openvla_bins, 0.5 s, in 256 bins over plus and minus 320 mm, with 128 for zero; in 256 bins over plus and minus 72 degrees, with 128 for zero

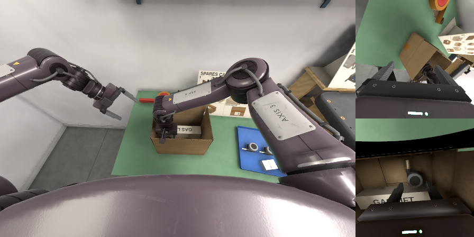R -57 105 700, 1 54 84, -100 -3 2, 61. L -239 -44 558, 58 45 68, 72 -67 -16, 110. Base. Head 0 57. Camera 1491, 0 -54 -84

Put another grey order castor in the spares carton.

131 96 81 155 128 128 141 128 128 128 128 128 128 255 128 128 128 128 128
